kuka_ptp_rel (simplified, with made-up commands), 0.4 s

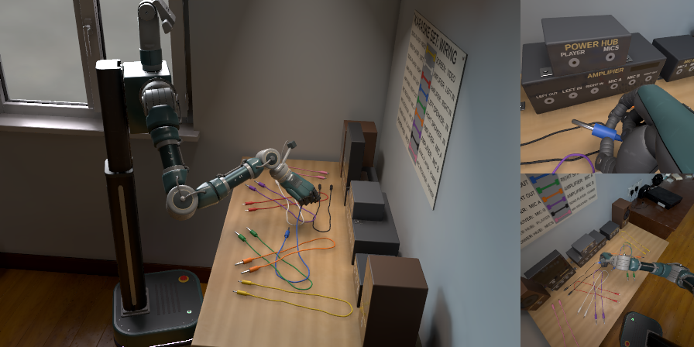R joints 4 44 -3 113 16 -72 87, 545 -347 886, 43 27 -86, 54 -84 0, 1, tips 17 35 105, 19 58 108, 6 45 63, -10 42 56, -22 42 51. Torso joints 708. Base. Camera -11 -1751 1767, 23 86 -46, 97 -24 2

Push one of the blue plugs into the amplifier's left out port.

PTP_REL {A1 12.34, A2 -14.03, A3 -9.52, A4 -8.39, A5 -22.36, A6 -17.23, A7 15.80}
GRIP(0.0)
